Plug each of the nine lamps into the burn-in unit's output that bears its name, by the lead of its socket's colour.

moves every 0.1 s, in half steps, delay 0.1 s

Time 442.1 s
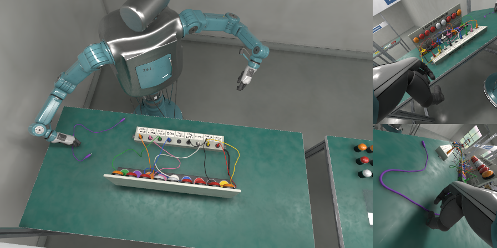C565 R354818357499600491600500490026t515519613i515577614m506543570e354757424 L590772438475597504518500598010t518471606i518435607m506456574e576736521

Rt500492500m500500504
hold
hold
Rt501500500
hold
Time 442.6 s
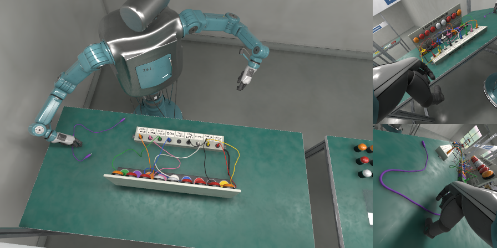C565 R354818357499600491600500490037t515511613i515583614m506543574e354757424 L590772438475597504518500598010t518471606i518435607m506456574e576736521

R500498500
R500496500
R500496500
R500494500
R500494500
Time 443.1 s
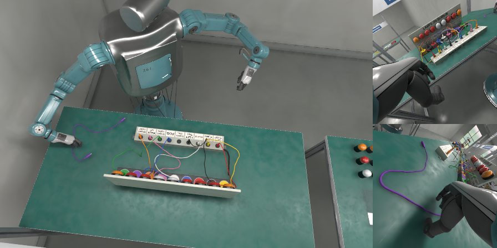C565 R354817357499600491600500490037t515511613i515583614m506543574e354757424 L590772438475597504518500598010t518471606i518435607m506456574e576736521

R500494500
R500494500
R500492500
R500492500
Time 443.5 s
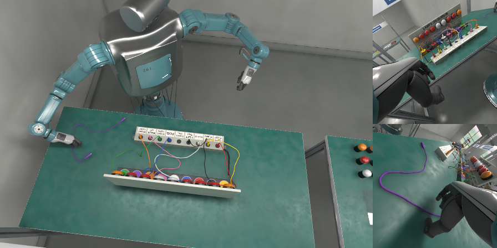C565 R354815357499600491600500490037t515511613i515583614m506543574e354757424 L590772438475597504518500598010t518471606i518435607m506456574e576736521

R500492500
R500488500
R500480500
R500468500
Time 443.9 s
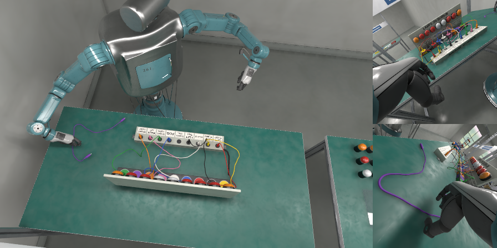C565 R354813357499600491600500490037t515511613i515583614m506543574e353756425 L590772438475597505518500598010t518471606i518435607m506456574e576736521

R500454500
R500444500
R500442500
R500454500
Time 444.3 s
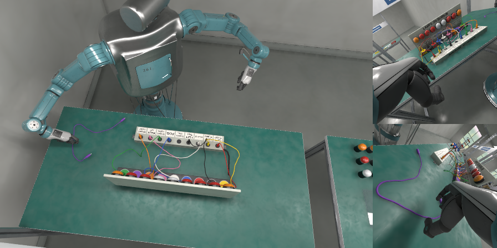C565 R354802357499600491600500490037t515511613i515583614m506543574e351753426 L590772438475597504518500598010t518471606i518435607m506456574e576736521

R500470500
R500484500
hold
hold
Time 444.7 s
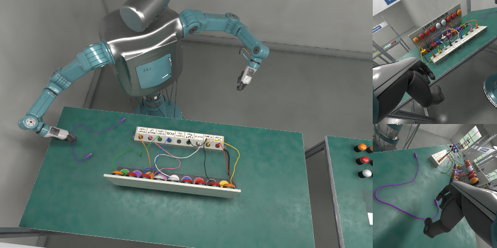C565 R354798357499600491600500490037t515511613i515583614m506543574e350752426 L590772438475597504518500598010t518471606i518435607m506456574e576736521

hold
R505480491504502499500t500505494i501495493
R511456482508508499500t501510493i502490493
R517428471518520497500t501511494i502489494
R525414459528530495500t501509498i501490499
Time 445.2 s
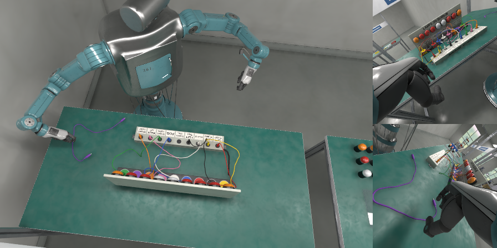C565 R356789354500600497599500483024t516520607i516574608m506543574e349750422 L590772438475597504518500598010t518471606i518435607m506456574e576736521

R535418441535536492500t502510499i501495500
R544434427538542487500i500495500
R553460416538544483500t501500500i500499499
R558484411535544480500t499496500i501496499m500500499
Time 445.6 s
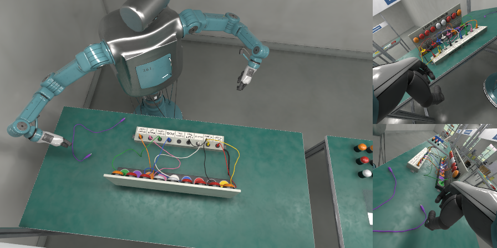C565 R365775340511597522590500456012t518528606i517567608m506543574e347742405 L590772438475597505518500598010t518471606i518435607m506456574e576736521

R559498407535544478500t499498500i500497500m500501500
R559502407532544476500t500503500
R554504412527540477500m500500501
R548510423519532481500t500501500i500498500
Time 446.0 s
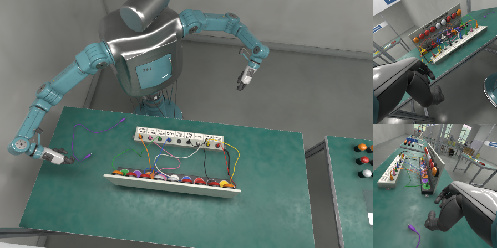C565 R377775324532587537575501434012t517527606i518565608m506544574e353737388 L590772438475597505518500598010t518471606i518435607m506456574e576736521

R532524450511524484500t500502499i501496499m500500498
R518534475508516488500t500499500i500499500m499500500
R507526493t501501500i500501500
Rm500500501
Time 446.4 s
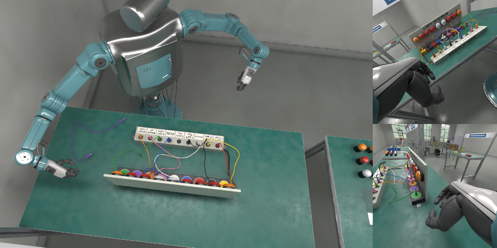C565 R383779315546580539564500423009t517529606i518562607m506544573e359739382 L590772438475597505518500598010t518471606i518435607m506456574e576736521

R500502500t500501500
hold
hold
B497496500
B490486501
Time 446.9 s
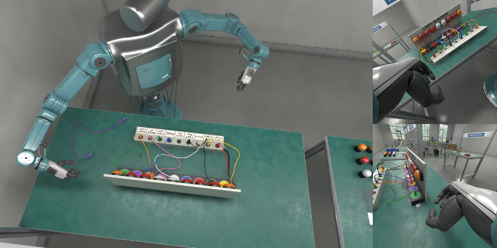C565 R383779315546580538564500423009t518530606i518564607m506544574e358739383 L589772438475597505518500598010t518471606i518435607m506456574e575736521

B482474502
B477466503
B476465503
B481473502
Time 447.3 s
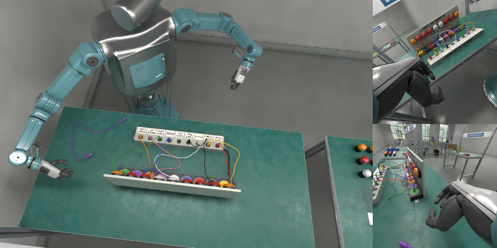C565 R367780316546580539564500424009t518530606i518564607m506544574e343739383 L573772440475597504517500599010t518471606i518435607m506456574e559736523

B491487501
hold
hold
hold
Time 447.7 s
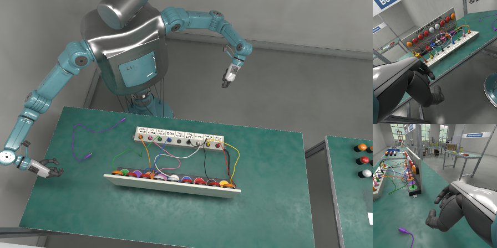C565 R364779316546580539565500424009t518530606i518564607m506544574e339739383 L569772441475597504517500599010t518471606i518435607m506456574e555736524

hold
hold
hold
R502520512
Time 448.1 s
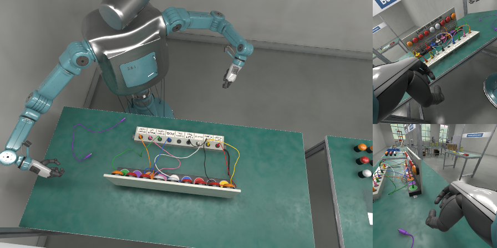C565 R364779316546580539565500424009t518530606i518564607m506544574e340739383 L570772441475597504517500599010t518471606i518435607m506456574e555736524

R501544528
R502574546
R504592558
R506600558
